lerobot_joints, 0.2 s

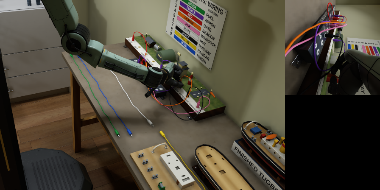R joints 29 16 57 76 -52 -159, 704 -146 68, 82 -19 -54, 29 95 12, 0, tips 19 44 128, 25 67 131, 8 54 75, -14 52 67. Torso joints 792. Base. Camera -91 -1141 916, 41 69 -60, 89 -44 10
{"j1.pos": 28.7, "j2.pos": 16.4, "j3.pos": 56.8, "j4.pos": 75.9, "j5.pos": -52.4, "j6.pos": -158.8, "grip.pos": 0, "thumb_x.pos": 19.4, "thumb_y.pos": 44.1, "thumb_z.pos": 128.1, "index_x.pos": 25.3, "index_y.pos": 66.9, "index_z.pos": 130.9, "middle_x.pos": 7.9, "middle_y.pos": 53.7, "middle_z.pos": 75.3, "ring_x.pos": -14.2, "ring_y.pos": 51.9, "ring_z.pos": 67.0, "t1.pos": 792.2, "forward.pos": 0.0, "left.pos": 0.0, "turn_left.pos": 0.0}

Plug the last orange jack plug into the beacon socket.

{"j1.pos": 28.8, "j2.pos": 15.7, "j3.pos": 58.4, "j4.pos": 73.5, "j5.pos": -53.1, "j6.pos": -155.3, "grip.pos": 0, "thumb_x.pos": 24.5, "thumb_y.pos": 62.2, "thumb_z.pos": 119.1, "index_x.pos": 28.0, "index_y.pos": 49.7, "index_z.pos": 120.2, "middle_x.pos": 7.9, "middle_y.pos": 53.8, "middle_z.pos": 75.7, "ring_x.pos": -14.2, "ring_y.pos": 52.0, "ring_z.pos": 66.9, "t1.pos": 791.9, "forward.pos": 0.0, "left.pos": 0.0, "turn_left.pos": 0.0}
